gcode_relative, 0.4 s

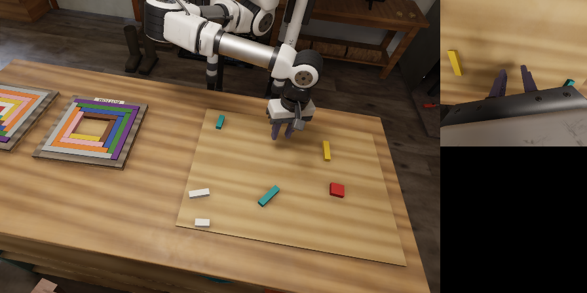R 611 135 80, -1 0 -100, 33 -94 0, 31. Base. Camera 1125 13 641, -61 -6 -79, -17 98 6

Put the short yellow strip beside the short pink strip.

G91 G1 X-15.2 Y91.2 Z-6.7 A-0.1 B-0.3 C-11.5 S30.5
